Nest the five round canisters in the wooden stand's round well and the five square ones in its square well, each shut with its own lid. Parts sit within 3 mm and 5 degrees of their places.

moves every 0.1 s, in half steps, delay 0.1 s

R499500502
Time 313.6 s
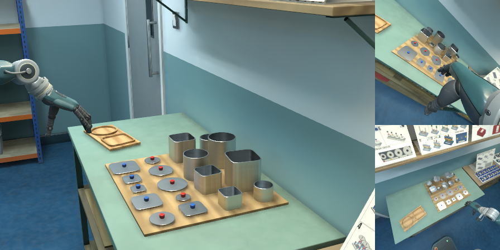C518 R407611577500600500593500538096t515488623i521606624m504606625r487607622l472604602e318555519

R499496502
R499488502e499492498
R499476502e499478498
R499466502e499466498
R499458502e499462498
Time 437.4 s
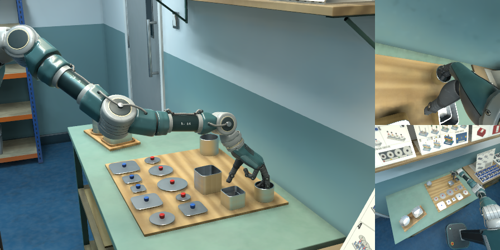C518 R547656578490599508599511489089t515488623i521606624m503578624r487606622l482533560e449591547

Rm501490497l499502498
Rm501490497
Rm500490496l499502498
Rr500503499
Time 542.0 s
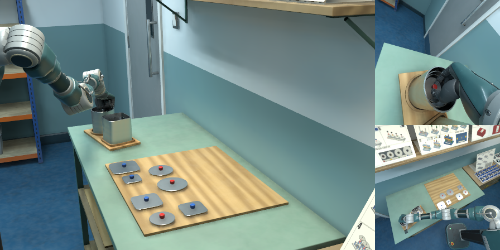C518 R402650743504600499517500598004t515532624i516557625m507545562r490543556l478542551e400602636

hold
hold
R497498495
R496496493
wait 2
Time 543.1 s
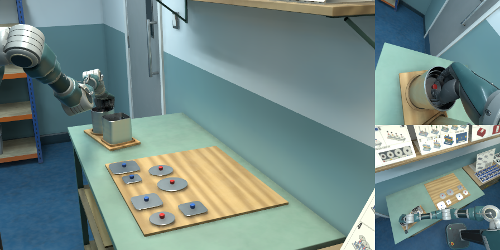C518 R402650742504600499517500598006t515531624i516558626m507545562r490543556l478542551e400602635

Rt500498500i500502500
Rt500497500i499503500
Rt500496500i499504500
R499498498t500499500i499505500m500499503r500499502l500499502
Rt500501500m500499504r500499503l500499503
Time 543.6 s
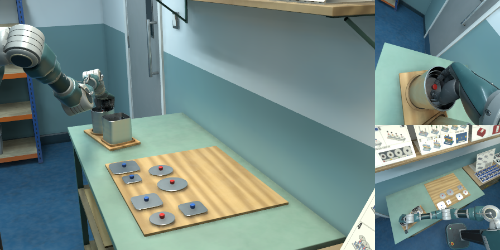C518 R402650742504600499517500598011t515527624i515561626m507545562r490543556l478542551e400602635

Rm500499508r500498507l501498506
Rm500500505r500499506l500499504
hold
R497490497m499500502r500500502l500500502
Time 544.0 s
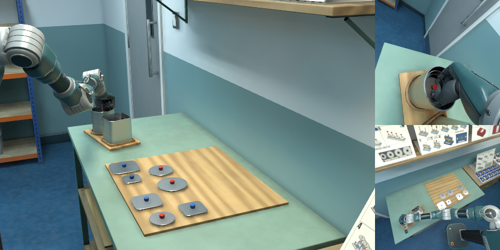C518 R402650742504600499517500598011t515528624i515565626m507543569r490540562l478540556e400602636

R497478497r500500502
R499460496m500500502r500500502
R499442496m500500502r500500502l501500501
R502432499m500500502l501500501
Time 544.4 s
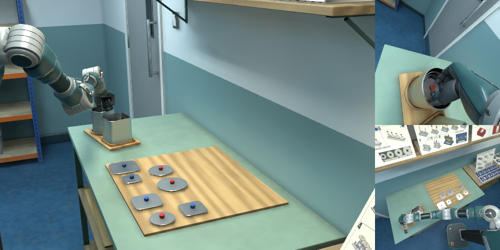C518 R402646742504600499517500598011t515528624i515565626m506543571r490540565l478540558e401602635

R505434503m500500502
R509444504m500500502l500499501
R510460506
R509476504
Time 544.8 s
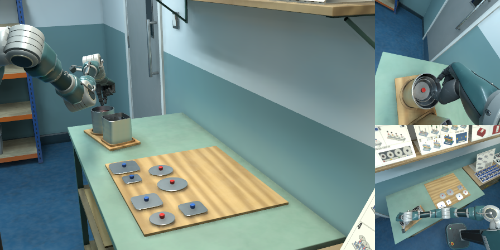C518 R404632743504600499517500598011t515528624i515565626m506543573r490540566l479540559e403599638

R504488501
hold
hold
hold
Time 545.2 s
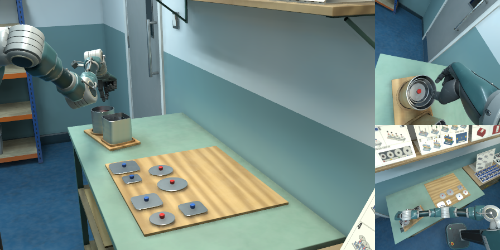C518 R405629744504600499517500598011t515528624i515565626m506543574r490540566l478539559e403597639

R502490483t500497500i500503499
R509482465
R519486437500498500500i500503500
R526498417
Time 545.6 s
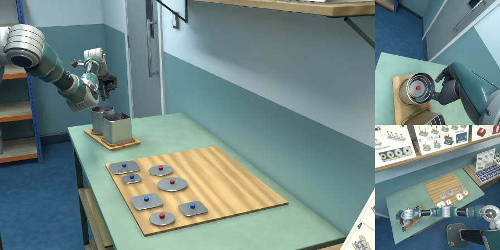C518 R407627739504600499517500599014t515526624i515568625m506543574r490540566l478539559e405599637

R533508403500498500500
R533512396500498500500
R533516394498496499500
R531518397498496499500
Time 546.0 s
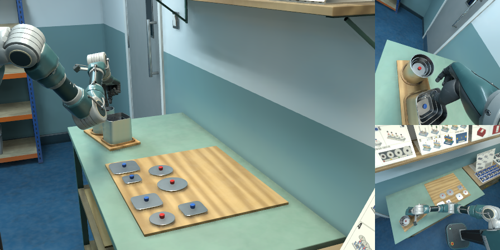C518 R414629718505600500515499599015t515525624i515569626m506543574r490540566l478539559e414610620

R531518397498496501500e546524407
R533518396500496500500
R535518396500496500500
R533518396498496501500
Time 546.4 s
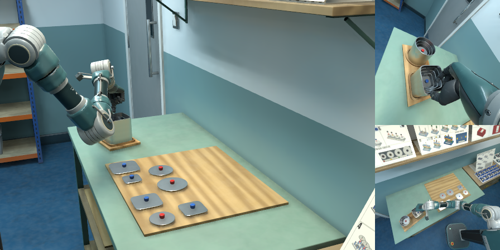C518 R421632696505600501512499599015t515525624i515569626m506543574r490540566l478539559e423616600

R531516397498496501500
R531516397498496499500
R533518396499496498500
R533518396500496500500
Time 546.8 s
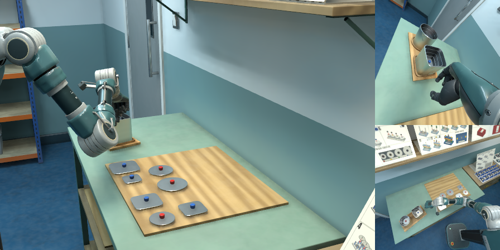C518 R428636674506600500509499600015t515525624i515569626m506543574r490540566l478539559e429617577

R533516396498496501500
R532516399498496499500e492478390
R532518399499496498500e482476391
R531518397e478470392
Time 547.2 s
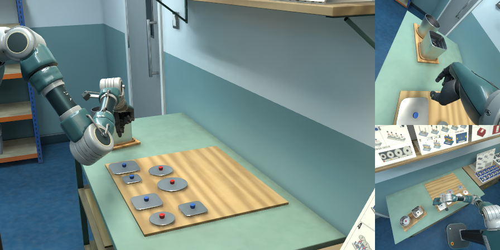C518 R435640653506600500506499600015t515525624i515569626m506543574r490540566l478539559e430613552

R533518396500496500500e475462395
R533518396
R532520399498498501500
R530524401498498499500
